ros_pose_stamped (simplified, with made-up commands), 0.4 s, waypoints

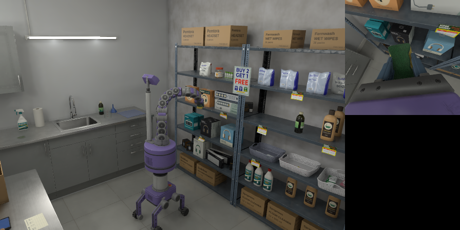R 574 -91 1265, 67 26 -69, 36 -93 -1, 46. Base. Camera -1623 -1806 2003, 68 67 -30, 70 -71 0
pose: {position: {x: 0.5740, y: -0.0913, z: 1.2653}, orientation: {x: -0.905, y: -0.165, z: -0.386, w: 0.074}}
gripper: {position: 0.0462}
base: {forward: 0.0000, left: 0.0000, turn_left: 0.000}

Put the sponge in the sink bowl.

pose: {position: {x: 0.5740, y: -0.0890, z: 1.2656}, orientation: {x: -0.905, y: -0.165, z: -0.386, w: 0.073}}
gripper: {position: 0.0448}
base: {forward: 0.0227, left: 0.1098, turn_left: 0.222}
